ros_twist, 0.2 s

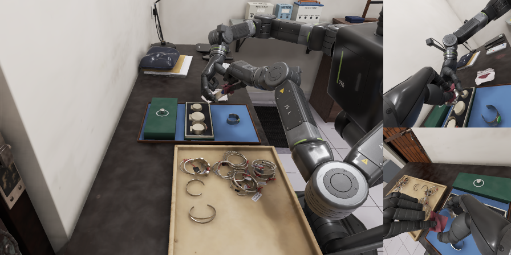R 483 -79 142, -48 67 -57, 88 31 -37, 64, tips 13 7 125, 24 85 126, 6 88 126, -10 43 56, -22 42 50. L 457 -61 174, 33 -47 -82, -47 67 -58, 0, tips 15 -38 125, 16 -54 126, 6 -45 63, -10 -43 56, -22 -42 51. Base. Camera 601 750 543, -2 -83 -55, -100 0 2

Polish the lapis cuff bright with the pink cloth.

right_twist: {linear: {x: 0.001, y: 0.004, z: 0.001}, angular: {x: 0.68, y: -0.93, z: 0.81}}
right_gripper: {position: 0.050}
right_thumb: {thumb_x: 0.000, thumb_y: 0.000, thumb_z: 0.000}
right_index: {index_x: 0.000, index_y: 0.000, index_z: 0.000}
right_middle: {middle_x: 0.000, middle_y: 0.000, middle_z: 0.000}
right_ring: {ring_x: 0.000, ring_y: 0.000, ring_z: 0.000}
right_little: {little_x: 0.000, little_y: 0.000, little_z: 0.000}
left_twist: {linear: {x: 0.025, y: 0.028, z: 0.005}, angular: {x: 0.00, y: 0.00, z: 0.00}}
left_gripper: {position: 0.000}
left_thumb: {thumb_x: 0.000, thumb_y: 0.000, thumb_z: 0.000}
left_index: {index_x: 0.000, index_y: 0.000, index_z: 0.000}
left_middle: {middle_x: 0.000, middle_y: 0.000, middle_z: 0.000}
left_ring: {ring_x: 0.000, ring_y: 0.000, ring_z: 0.000}
left_little: {little_x: 0.000, little_y: 0.000, little_z: 0.000}
cmd_vel: {linear: {x: 0.000, y: 0.000}, angular: {z: 0.00}}
